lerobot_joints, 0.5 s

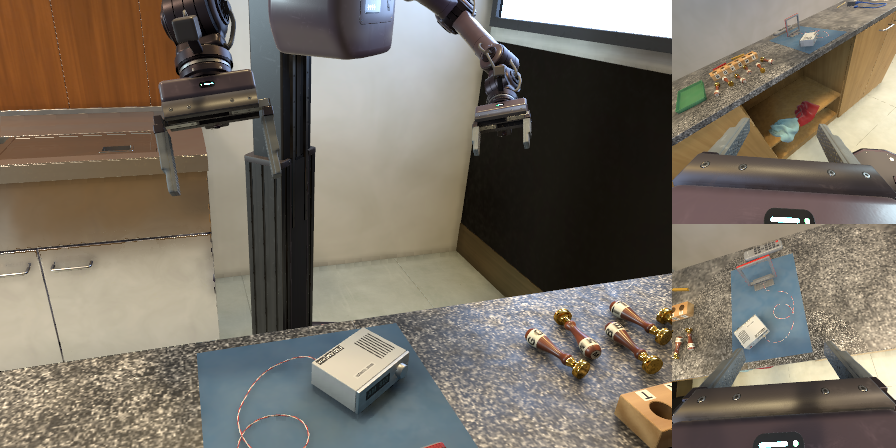R joints 136 28 97 126 61 -16 -17, 225 -610 238, 46 -36 -81, -74 -65 -14, 110. L joints 33 67 -68 116 -21 11 -153, 414 68 144, 25 -85 -47, -95 -12 -29, 93. Torso joints 853. Camera 617 -1064 450, -43 80 -42, 88 48 3
{"right_j1.pos": 136.0, "right_j2.pos": 28.5, "right_j3.pos": 96.5, "right_j4.pos": 125.7, "right_j5.pos": 60.9, "right_j6.pos": -15.5, "right_j7.pos": -17.3, "right_grip.pos": 100, "left_j1.pos": 33.0, "left_j2.pos": 67.3, "left_j3.pos": -67.6, "left_j4.pos": 116.5, "left_j5.pos": -21.0, "left_j6.pos": 11.0, "left_j7.pos": -153.4, "left_grip.pos": 85, "t1.pos": 853.0}

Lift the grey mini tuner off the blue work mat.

{"right_j1.pos": 128.8, "right_j2.pos": 35.0, "right_j3.pos": 113.0, "right_j4.pos": 116.8, "right_j5.pos": 56.4, "right_j6.pos": -21.0, "right_j7.pos": -27.1, "right_grip.pos": 100, "left_j1.pos": 39.4, "left_j2.pos": 51.5, "left_j3.pos": -68.8, "left_j4.pos": 118.5, "left_j5.pos": -27.8, "left_j6.pos": -7.8, "left_j7.pos": -152.8, "left_grip.pos": 26, "t1.pos": 853.0}
